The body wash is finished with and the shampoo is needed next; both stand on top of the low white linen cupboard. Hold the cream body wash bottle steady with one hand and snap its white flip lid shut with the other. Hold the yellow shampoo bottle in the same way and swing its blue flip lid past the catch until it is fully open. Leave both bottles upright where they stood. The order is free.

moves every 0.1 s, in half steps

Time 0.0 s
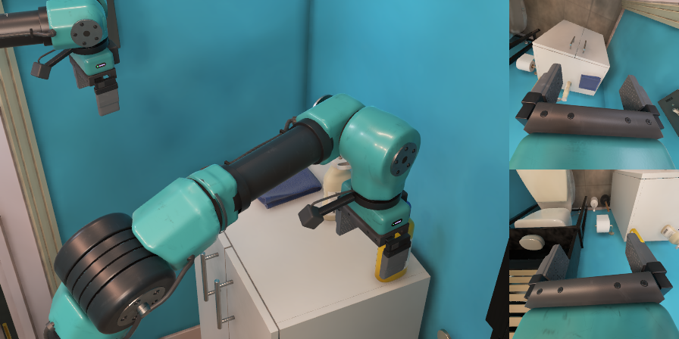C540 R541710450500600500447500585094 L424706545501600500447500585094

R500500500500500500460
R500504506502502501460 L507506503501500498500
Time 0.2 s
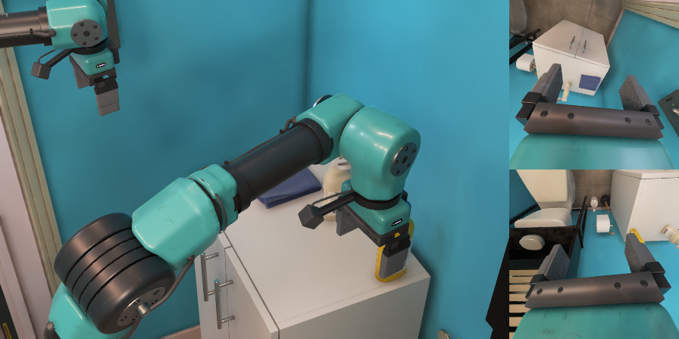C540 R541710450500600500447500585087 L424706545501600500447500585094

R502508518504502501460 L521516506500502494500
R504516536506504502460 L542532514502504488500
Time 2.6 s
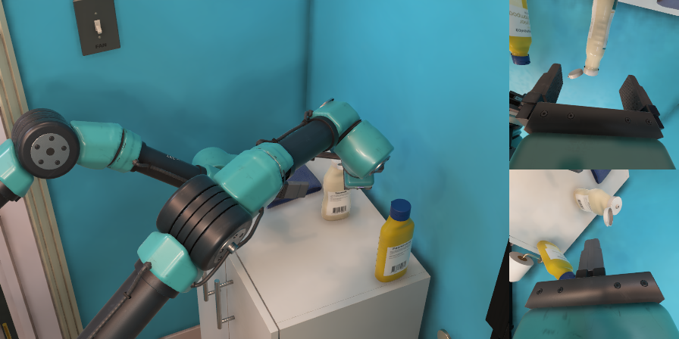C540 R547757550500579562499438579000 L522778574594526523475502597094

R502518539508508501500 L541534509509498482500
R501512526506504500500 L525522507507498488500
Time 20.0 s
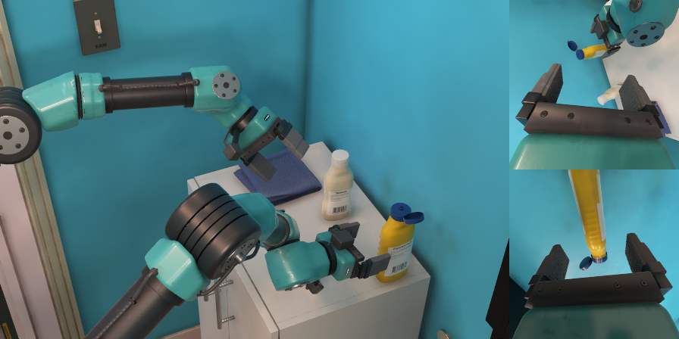C540 R557785525585521549450500586094 L513737534570564469441577525094

R496500499
hold
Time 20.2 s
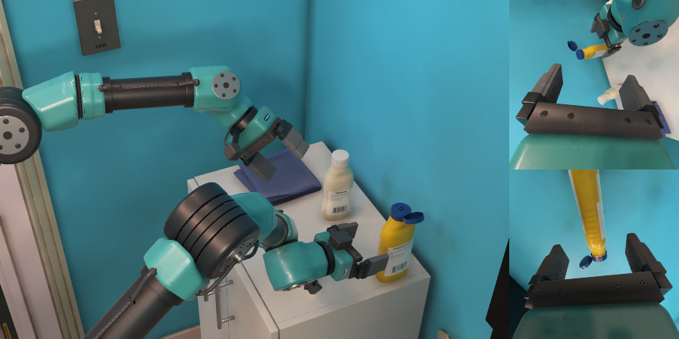C540 R556785525585521549450500586094 L513737534570564469441577525094

R500500500
hold
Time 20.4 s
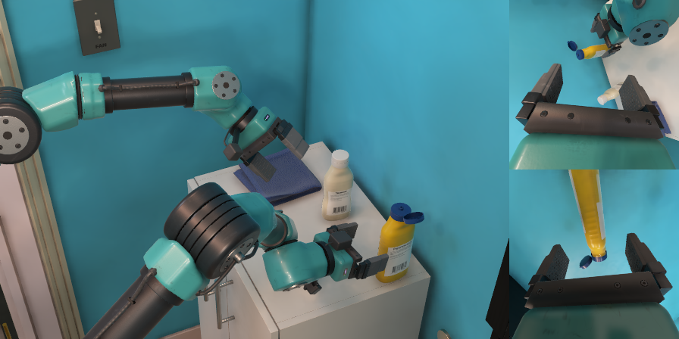C540 R556785525585521549450500586094 L513737534570564469441577525094

hold
hold
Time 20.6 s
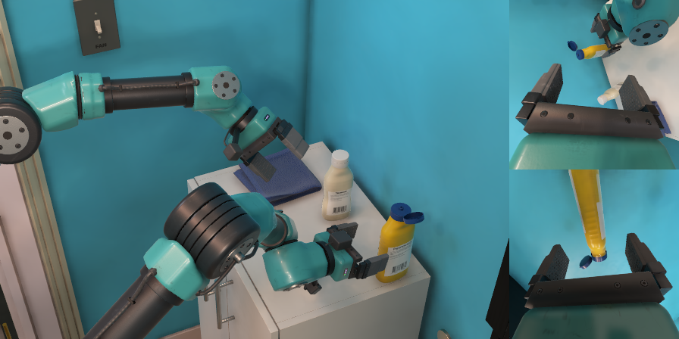C540 R556785525585521549450500586094 L513737534570564469441577525094

hold
hold
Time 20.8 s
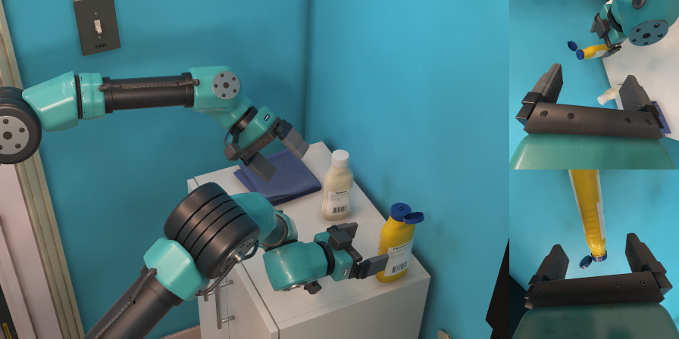C540 R556785525585521549450500586094 L513737534570564469441577525094

hold
hold
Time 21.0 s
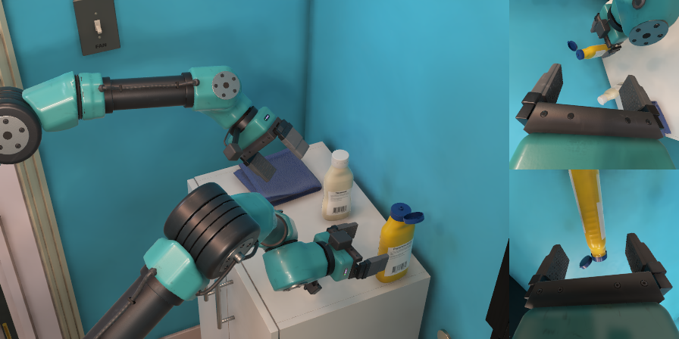C540 R556785525585521549450500586094 L513737534570564469441577525094

done
